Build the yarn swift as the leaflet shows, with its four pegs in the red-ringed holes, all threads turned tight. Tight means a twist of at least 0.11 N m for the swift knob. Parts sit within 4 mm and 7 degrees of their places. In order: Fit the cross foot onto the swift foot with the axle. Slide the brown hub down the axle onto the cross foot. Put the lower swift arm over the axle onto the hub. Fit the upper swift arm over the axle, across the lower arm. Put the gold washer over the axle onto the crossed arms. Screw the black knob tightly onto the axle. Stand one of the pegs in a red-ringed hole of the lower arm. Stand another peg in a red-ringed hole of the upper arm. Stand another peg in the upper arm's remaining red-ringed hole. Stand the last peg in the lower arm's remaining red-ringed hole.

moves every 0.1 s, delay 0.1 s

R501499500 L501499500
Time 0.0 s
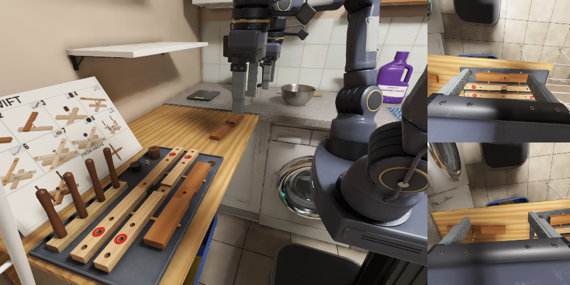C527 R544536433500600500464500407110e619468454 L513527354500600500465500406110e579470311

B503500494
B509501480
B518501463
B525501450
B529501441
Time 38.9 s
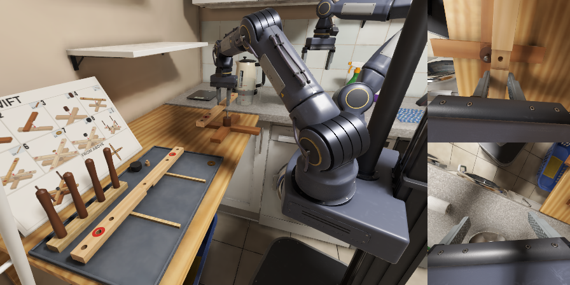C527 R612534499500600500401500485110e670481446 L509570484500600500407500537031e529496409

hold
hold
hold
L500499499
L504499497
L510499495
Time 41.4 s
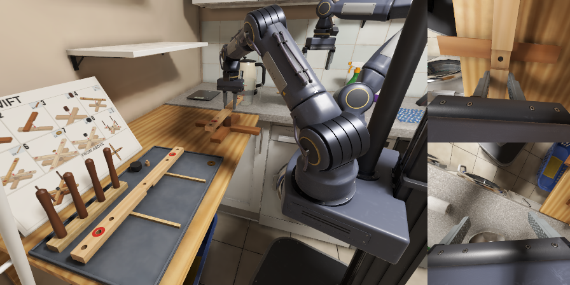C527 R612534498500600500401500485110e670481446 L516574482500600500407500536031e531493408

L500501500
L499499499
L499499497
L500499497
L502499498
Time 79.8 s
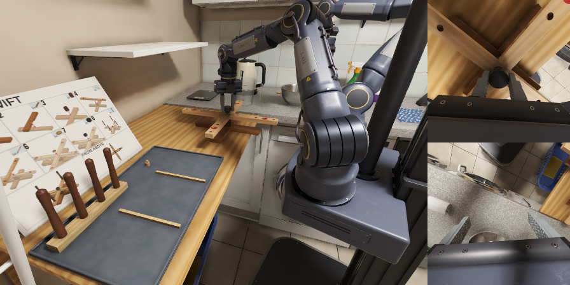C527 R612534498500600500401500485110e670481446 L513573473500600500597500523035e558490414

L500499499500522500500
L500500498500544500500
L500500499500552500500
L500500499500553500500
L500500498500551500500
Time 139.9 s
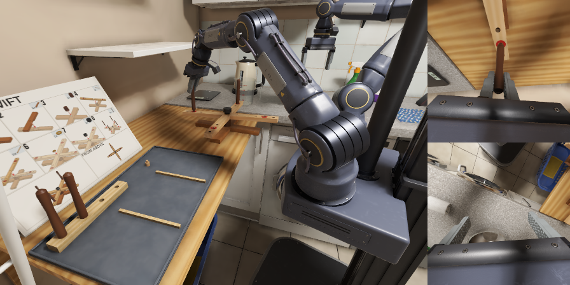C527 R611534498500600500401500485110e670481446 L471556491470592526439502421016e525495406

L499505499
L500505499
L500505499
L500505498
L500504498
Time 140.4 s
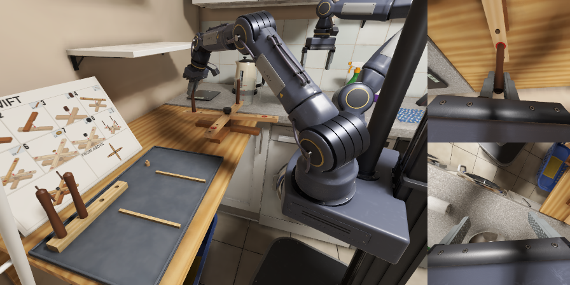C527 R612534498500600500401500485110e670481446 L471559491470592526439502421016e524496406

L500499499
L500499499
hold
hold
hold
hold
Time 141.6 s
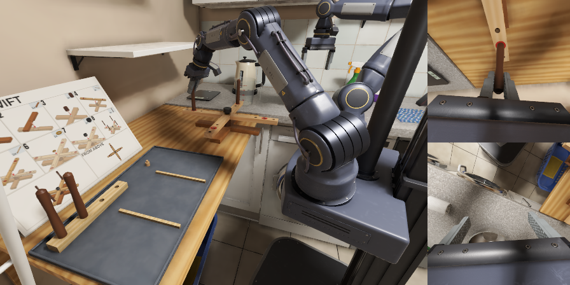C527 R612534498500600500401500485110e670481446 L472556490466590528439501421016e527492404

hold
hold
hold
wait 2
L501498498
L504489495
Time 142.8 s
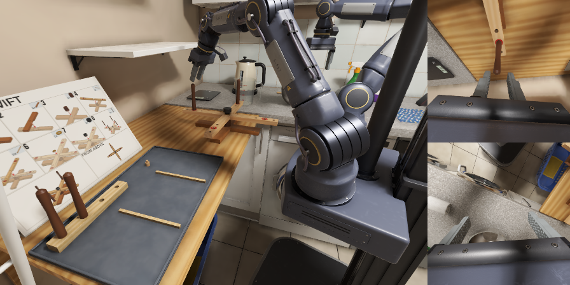C527 R612534498500600500401500485110e670481446 L478536483465589528439501421031e532483395

L502456468500498499500
L498458463500497499500
L493464459499496500500
L488469455499495500500
L482475454500495500500
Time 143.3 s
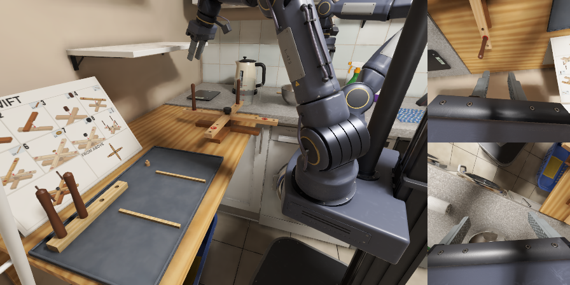C527 R612534498500600500401500485110e670481446 L476515463464590525444501417034e534474379

L478480451500494500500
L475487450500494500500
L474491450499494500500
L474496451499494500500
L472499450500493500500
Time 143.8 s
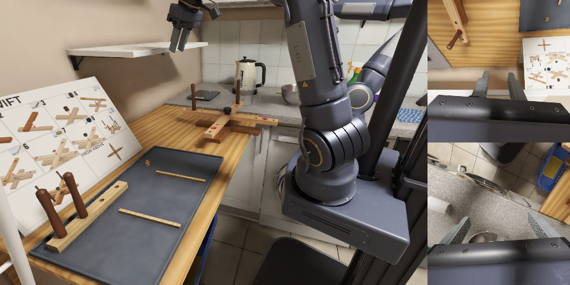C527 R611534498500600500401500485110e670481446 L463509436461590521453500412034e534471364

L473502452500494500500
L473505452500494500500
L473508452500494500500
L473511451499495500500
L474513452499496500500
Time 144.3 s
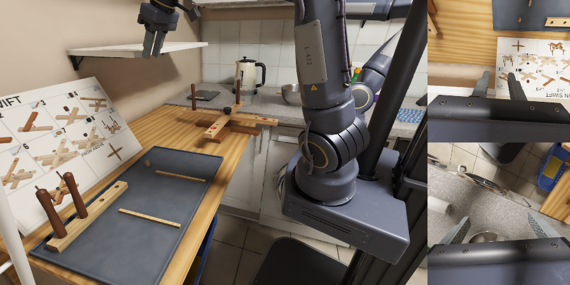C527 R611534498500600500401500485110e670481446 L448512409460590516463500407034e533471353

L476514453
L477516452
L478518452
L479520452
L481521453
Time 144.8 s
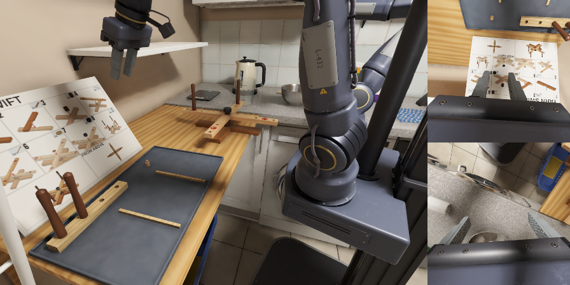C527 R611534498500600500401500485110e670481446 L436522384460590515465500406034e532472346

L483523453
L485525453
L487526453
L489528454
L491529456
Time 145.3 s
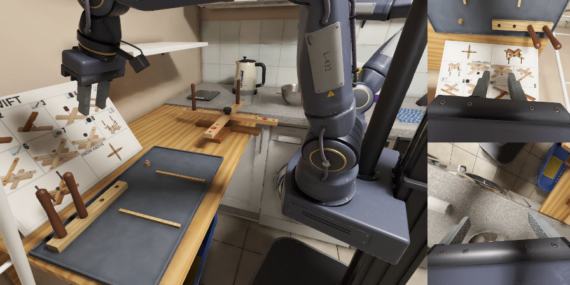C527 R611534498500600500401500485110e670481446 L428537358460590515465500406034e529474341

L493530457
L495532460
L497533464
L498529476
L497520488
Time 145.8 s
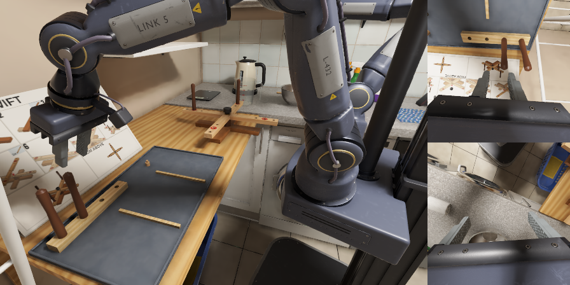C527 R611534498500600500401500485110e670481446 L425554338459590515465500406034e523477338

L498511495
hold
hold
hold
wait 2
L502499501
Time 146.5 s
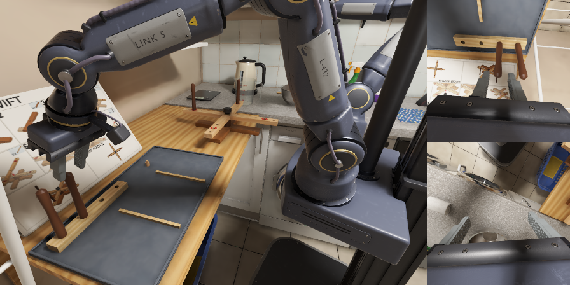C527 R611534498500600500401500485110e670481446 L424557337459590515465500406034e521478338

L502499502
hold
hold
hold
L499504500
L496509500
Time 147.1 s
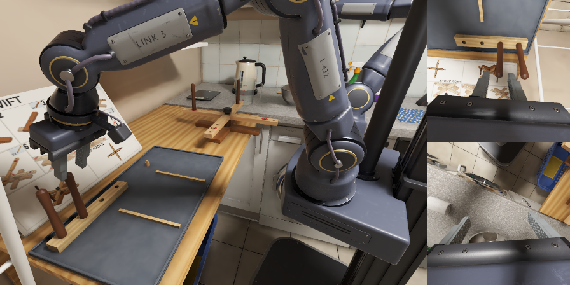C527 R611534498500600500401500485110e670481446 L424557338459590515465500406034e521478339

L494514502
L493516503
L493517503
L493516503
L495511502
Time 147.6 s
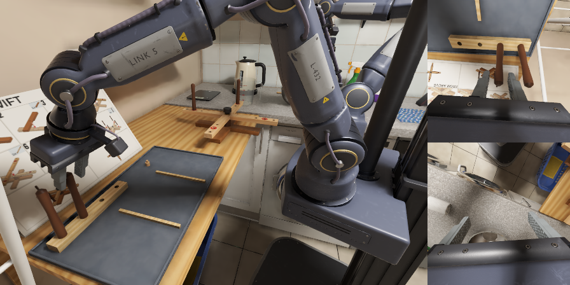C527 R611534498500600500401500485110e670481446 L420565339460590515465500406034e515482340

L498506501500500500466
L499502500
L500501500
hold
hold
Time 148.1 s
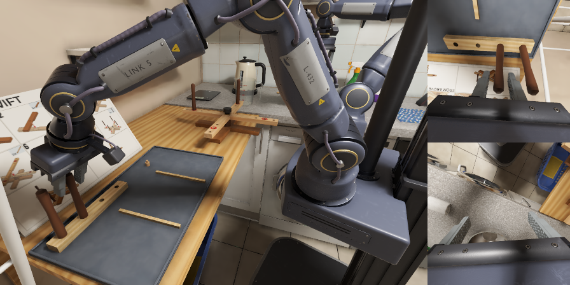C527 R611534498500600500401500485110e670481446 L419568339460590515465500406026e513483340

hold
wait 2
L501498500
L501489500
L502480501
L508478508
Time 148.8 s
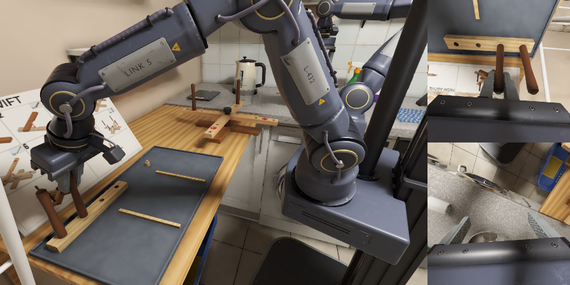C527 R611534498500600500401500485110e670481446 L419565339459590515465500406016e515482340

L516480517
L524482529500501500500
L529484539500502500500
L530488543500504500500
L530490544501505500500
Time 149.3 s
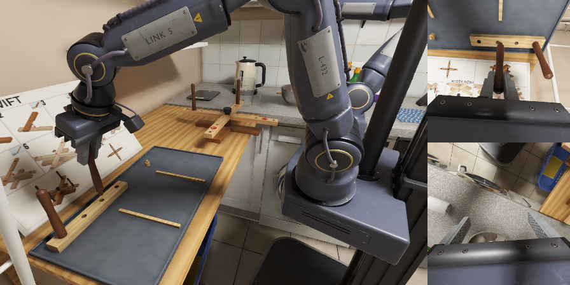C527 R611534498500600500401500485110e670481446 L430556354459590516463500407016e528474341

L529491545501506500500
L529491546500506500500
L530492546500506499500
L530493546500506499500
L529494546500506500500
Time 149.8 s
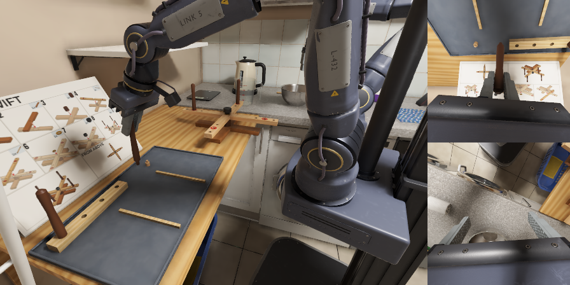C527 R611534498500600500401500485110e670481446 L445551379462590520453500412016e536471340

L530494546500506500500
L531494545501506500500
L530495543501506500500
L531496543500506500500
L533496543500506500500
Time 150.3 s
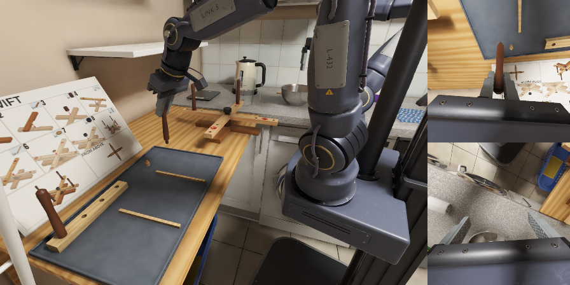C527 R611534498500600500401500485110e670481446 L461549405464590525444500417016e538470342

L535496543500506500500
L535496541500505499500
L535496539500505499500
L537496539501506500500
L540497538501507500500e505498517
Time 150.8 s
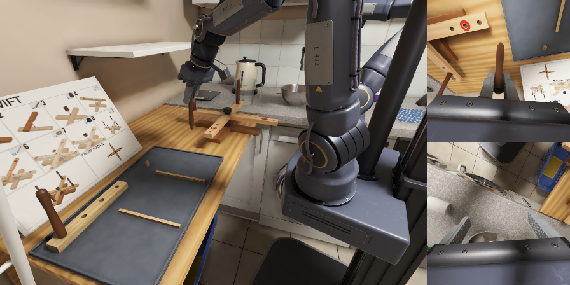C527 R611534498500600500401500485110e670481446 L482547430467590528434500425016e538469349

L541498535500506500500e506498518
L543497534500506500500
L543498531500506500500
L545498528501506500500
L549499526501506500500
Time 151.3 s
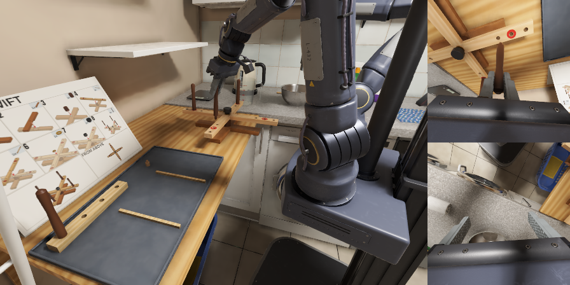C527 R611534498500600500401500485110e670481446 L502546448470590531427500432016e541468358

L550500522500506500500
L550501518500506500500
L551501514500505499500
L554502511500505499500
L552503506500504500500
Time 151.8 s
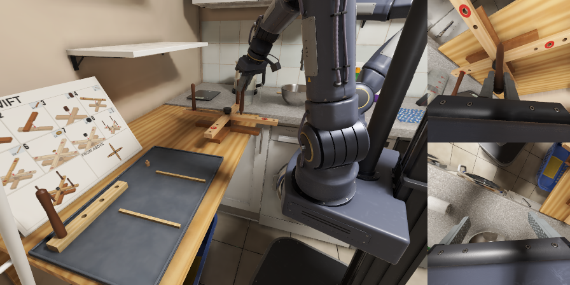C527 R612534498500600500401500485110e670481446 L530546459474590535420500440016e547468365

L546505501
L536506499501501499500
L523507497
L511505497
hold
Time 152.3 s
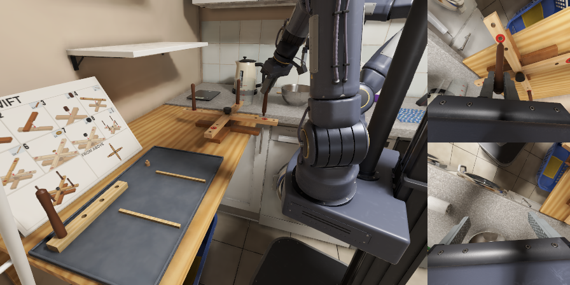C527 R612534498500600500401500485110e670481446 L550550460475590536418500442016e552467368

hold
hold
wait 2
L499499498
hold
hold
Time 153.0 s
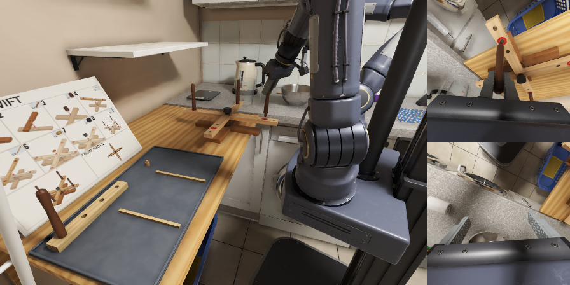C527 R612534498500600500401500485110e670481446 L550550460475590536418501442016e551467368

hold
L499500498
L498501497
L498502497499500500500
L499504497
L500505498
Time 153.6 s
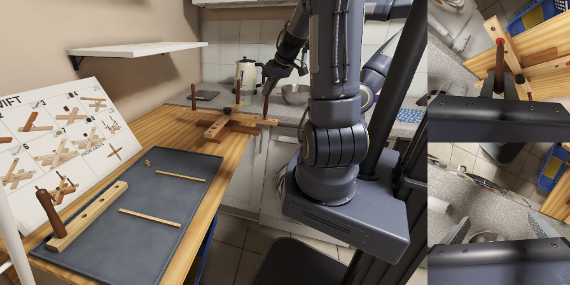C527 R612534498500600500401500485110e670481446 L549551459475590535418500442016e551467368

L500505499
L500504499
L500505499
L500505498501500501500
L501505498
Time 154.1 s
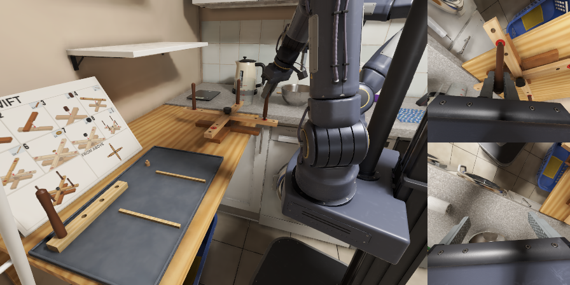C527 R612534498500600500401500485110e670481446 L549554459474590536418500442016e552467369

L502504498501500502500
L503504498501500502500
L502504498501500503500
L501505498
L501505498500500501500
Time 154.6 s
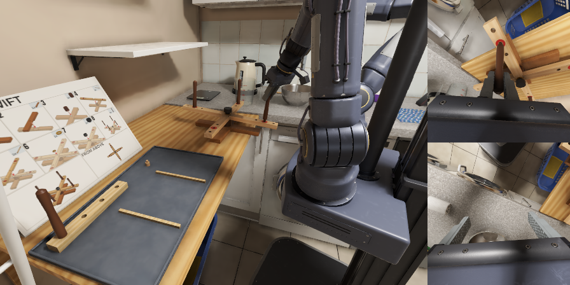C527 R612534498500600500401500485110e670481446 L550556459471588537418498442016e554467370

L500505498500500501500
L500506498
L500507499
L500506499
L500504499
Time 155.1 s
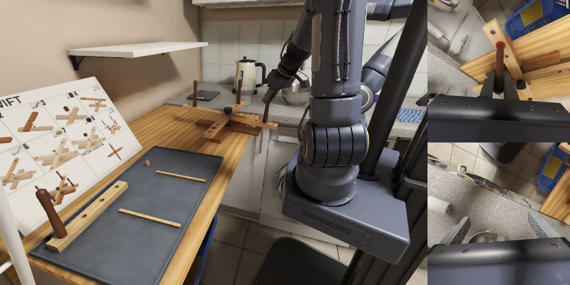C527 R612534498500600500401500485110e670481446 L551559459470588537418497442016e554467371

hold
hold
hold
L500496498499500498500
L500491498499500496500
L497491500499500496500
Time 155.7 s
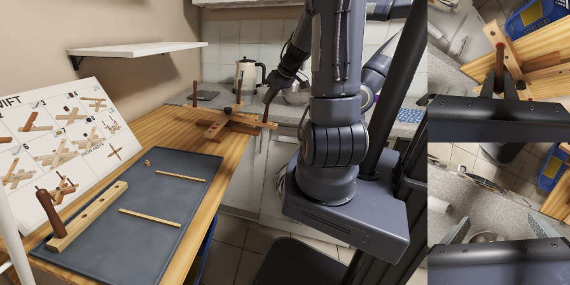C527 R612534498500600500401500485110e670481446 L551558459472589536418497442016e553467370

L495494501499500497515
L495497501
L498498500
hold
hold
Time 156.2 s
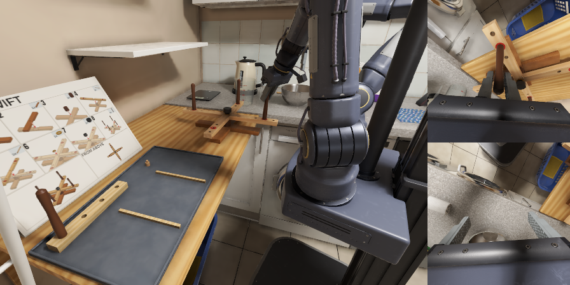C527 R612534498500600500401500485110e670481446 L549556459475590535418500442031e552468370

hold
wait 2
L500498498
L503489494
L505478490
L505465485
